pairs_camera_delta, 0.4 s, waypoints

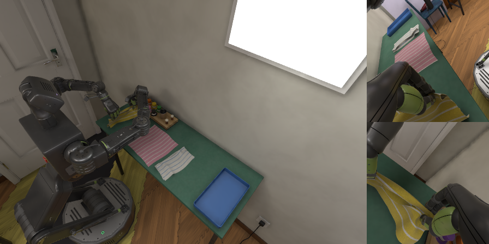R -360 -106 1438, -4 69 72, -73 -51 45, 0, tips 18 43 122, 20 59 126, 5 53 127, -13 48 122, -28 49 109. L -476 -25 1343, -4 69 72, -74 -51 44, 0, tips 15 -39 124, 20 -52 126, 5 -47 125, -13 -47 122, -28 -49 109. Base. Camera 1076, 5 -69 -72

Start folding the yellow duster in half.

R: position x=+10 y=+11 z=-2 rotation rx=-0.1 ry=-0.1 rz=+0.0 thumb thumb_x=-1 thumb_y=+16 thumb_z=-7 index index_x=+0 index_y=-15 index_z=-6 middle middle_x=+0 middle_y=-10 middle_z=-5 ring ring_x=+0 ring_y=+1 ring_z=+0 little little_x=+0 little_y=+0 little_z=+0 | L: position x=+10 y=+12 z=-1 thumb thumb_x=+3 thumb_y=-21 thumb_z=-9 index index_x=+0 index_y=+18 index_z=-7 middle middle_x=+0 middle_y=+6 middle_z=-3 ring ring_x=+0 ring_y=-1 ring_z=+0 little little_x=+0 little_y=+0 little_z=+0 | base forward=+0 left=+0 turn_left=+0.0
